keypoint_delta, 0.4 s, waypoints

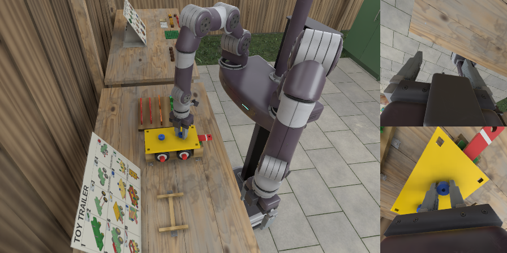R -17 802 791, 0 100 -1, 85 -1 -52, 28. L 219 711 377, 0 100 0, -41 0 91, 94. Base. Camera 1693, 2 69 72, 100 -3 0

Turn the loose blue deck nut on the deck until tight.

R502500500538499496459500503 L500500500498499505502499496 B500499500
